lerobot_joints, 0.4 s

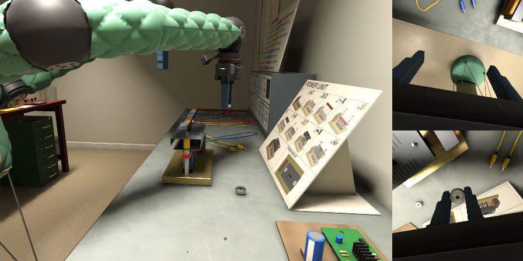R joints 105 10 -94 66 -76 95 -102, 905 100 994, -1 0 -100, 37 93 -1, 24. L joints 133 56 -110 109 116 -97 51, 673 315 1104, 0 0 -100, 0 -100 0, 110. Torso joints 473. Camera 841 -711 1107, -4 97 -24, 100 4 1
{"right_j1.pos": 105.2, "right_j2.pos": 9.8, "right_j3.pos": -94.1, "right_j4.pos": 66.4, "right_j5.pos": -75.6, "right_j6.pos": 94.6, "right_j7.pos": -102.0, "right_grip.pos": 22, "left_j1.pos": 132.6, "left_j2.pos": 56.0, "left_j3.pos": -110.3, "left_j4.pos": 109.2, "left_j5.pos": 116.4, "left_j6.pos": -97.5, "left_j7.pos": 50.8, "left_grip.pos": 100, "t1.pos": 473.5}

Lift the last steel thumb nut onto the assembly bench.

{"right_j1.pos": 102.0, "right_j2.pos": 6.9, "right_j3.pos": -99.8, "right_j4.pos": 60.8, "right_j5.pos": -76.0, "right_j6.pos": 88.4, "right_j7.pos": -57.9, "right_grip.pos": 19, "left_j1.pos": 132.7, "left_j2.pos": 56.0, "left_j3.pos": -110.2, "left_j4.pos": 109.3, "left_j5.pos": 116.4, "left_j6.pos": -97.5, "left_j7.pos": 50.9, "left_grip.pos": 100, "t1.pos": 473.5}
